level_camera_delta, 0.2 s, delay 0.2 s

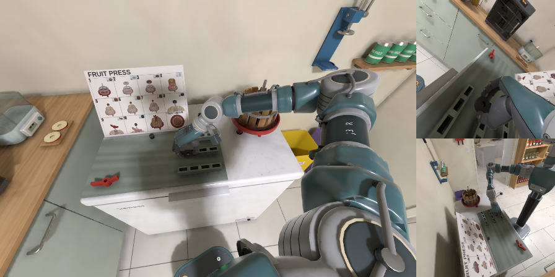R -81 518 350, -1 100 1, -98 -1 -21, 32, tips 15 22 124, 24 70 125, 6 69 125, -9 41 59, -21 39 53. Base. Camera 598, 0 77 63, 100 0 0

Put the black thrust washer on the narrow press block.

R509493507500500500486t502521495i498488497m500490497r499501498l500501499
